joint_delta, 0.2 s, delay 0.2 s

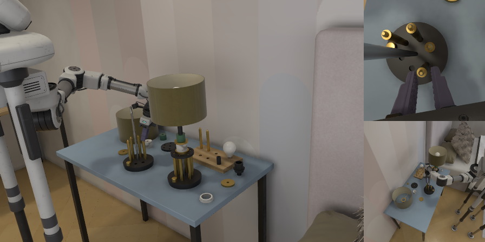R joints -47 100 107 101 -94 -91 9, 713 51 140, -16 28 -95, 88 48 0, 21. Torso joints 669. Base. Camera -259 -1215 802, 65 67 -35, 69 -72 -8

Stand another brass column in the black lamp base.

R558510484427515490655509 T501 B500500500
